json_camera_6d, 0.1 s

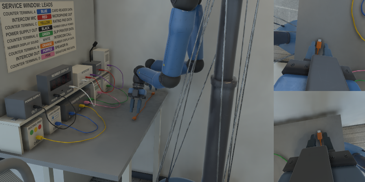R 117 -24 1953, 12 66 74, 96 10 -25, 29. L -11 111 1554, -14 99 -10, -95 -11 29, 29. Base. Camera 655, 1 -95 -32
{"right": {"position": [0.117, -0.024, 1.953], "rotation": [0.236, -0.745, 0.623, 0.964, 0.098, -0.247], "gripper": 0.029}, "left": {"position": [-0.011, 0.111, 1.554], "rotation": [-0.276, -0.133, -0.952, -0.951, -0.109, 0.291], "gripper": 0.029}, "base": [0.000, 0.000, 0.000]}

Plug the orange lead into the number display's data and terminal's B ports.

{"right": {"position": [0.115, -0.008, 1.960], "rotation": [0.244, -0.745, 0.621, 0.961, 0.101, -0.256], "gripper": 0.029}, "left": {"position": [-0.012, 0.125, 1.562], "rotation": [-0.276, -0.133, -0.952, -0.951, -0.109, 0.291], "gripper": 0.029}, "base": [0.000, 0.000, 0.000]}
